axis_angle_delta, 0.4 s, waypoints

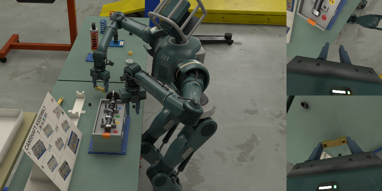R 385 -264 61, 0 0 -100, -63 77 0, 75. L 345 265 248, 0 0 -100, -100 0 0, 33. Base. Camera 727 1570 1229, -26 -79 -55, -95 30 2

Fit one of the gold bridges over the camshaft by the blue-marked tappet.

right position: 0.3 8.3 11.3; rotation: 0.01 0.01 1.00 11.6; gripper: 6.9
left position: 0.0 0.0 0.0
base: 0.0 0.0 0.0
